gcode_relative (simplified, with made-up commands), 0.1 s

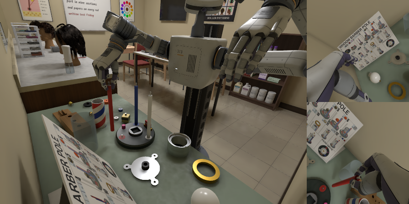R 615 -43 256, -1 0 -100, 100 6 -1, 2, tips 20 35 124, 16 59 125, 7 45 62, -11 43 56, -22 42 51. L 520 360 383, 0 0 -100, -98 20 0, 96, tips 15 12 123, 21 -106 124, 4 -106 125, -13 -107 122, -28 -104 102. Base. Camera 932 446 470, -69 -58 -44, -66 75 5

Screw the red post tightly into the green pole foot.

T1 G91 G1 X-3.2 Y8.8 Z-2.5 A0.0 B-0.2 C1.5 S0.0
